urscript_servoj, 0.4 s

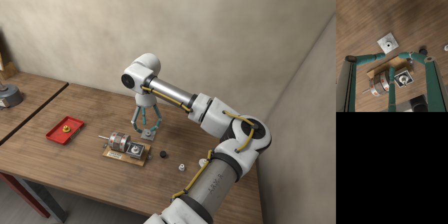R joints 103 33 -86 108 96 -95 -134, 587 -73 92, -2 0 -100, -88 -48 2, 41, tips 0 -27 200, 23 13 200, -23 14 200. Torso joints 238. Base. Camera 69 -238 703, 72 11 -68, 23 -97 9
servoj([1.7921, 0.5794, -1.5020, 1.8873, 1.6753, -1.6654, -2.3312])
rq_move(195)
set_thumb([0.000, -0.027, 0.200])
set_index([0.023, 0.013, 0.200])
set_middle([-0.023, 0.014, 0.200])
set_torso([0.238])
set_base([0.000, 0.000, 0.0000])

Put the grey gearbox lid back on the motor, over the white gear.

servoj([1.7269, 0.5611, -1.5363, 1.8182, 1.5814, -1.6123, -2.3886])
set_index([0.023, 0.014, 0.199])
set_base([0.000, 0.000, -0.0001])
